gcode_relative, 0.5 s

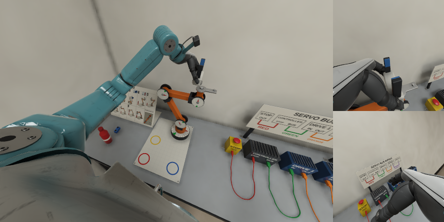R 323 -333 322, 61 62 -49, 73 -68 4, 96, tips 15 -12 123, 21 106 124, 4 106 125. L 574 173 494, 14 -55 -82, -97 -26 1, 84, tips 15 1 125, 21 -99 126, 4 -97 125. Base. Head 32 44. Camera 92 43 735, 61 38 -70, 53 -85 0

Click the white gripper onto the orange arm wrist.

T2 G91 G1 X12.1 Y-13.7 Z-3.4 A0.3 B-0.1 C-3.1 S69.8
